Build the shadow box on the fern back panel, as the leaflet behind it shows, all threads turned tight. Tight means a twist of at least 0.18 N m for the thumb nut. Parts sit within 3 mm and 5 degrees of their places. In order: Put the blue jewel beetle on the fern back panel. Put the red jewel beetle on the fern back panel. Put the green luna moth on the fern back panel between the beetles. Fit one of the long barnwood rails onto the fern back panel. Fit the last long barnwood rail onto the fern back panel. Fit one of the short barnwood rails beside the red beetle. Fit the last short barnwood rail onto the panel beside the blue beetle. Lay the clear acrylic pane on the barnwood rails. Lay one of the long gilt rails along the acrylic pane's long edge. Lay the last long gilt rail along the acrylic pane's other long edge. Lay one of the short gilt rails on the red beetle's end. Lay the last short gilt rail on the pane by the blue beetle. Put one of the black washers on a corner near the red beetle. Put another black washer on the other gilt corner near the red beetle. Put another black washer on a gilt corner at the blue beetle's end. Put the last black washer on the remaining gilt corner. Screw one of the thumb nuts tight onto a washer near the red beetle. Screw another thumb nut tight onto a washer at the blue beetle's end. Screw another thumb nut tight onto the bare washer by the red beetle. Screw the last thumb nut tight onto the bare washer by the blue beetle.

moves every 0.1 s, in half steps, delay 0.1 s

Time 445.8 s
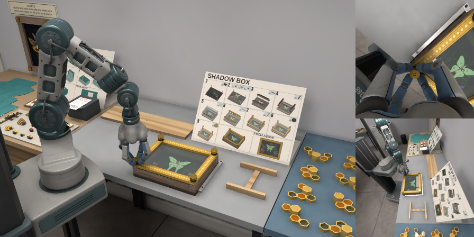C529 R454692528500600500588500452019t500481657i519500657m500520657r480500657e403576527

Rt500520488i467500478m500468479r534500478
Rt500522486i464500474m500465475r537500474
hold
hold
Rm500465475
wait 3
R502496501
R501494503496502500500
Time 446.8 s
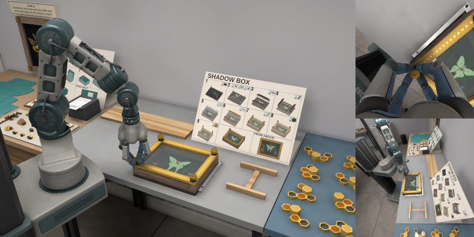C529 R454692528500600499588500453018t500482656i518500657m500519656r481500657e403576527

R501490503491502501500
R502486505488500502500
R502482505488500504500
R501482507488500504500
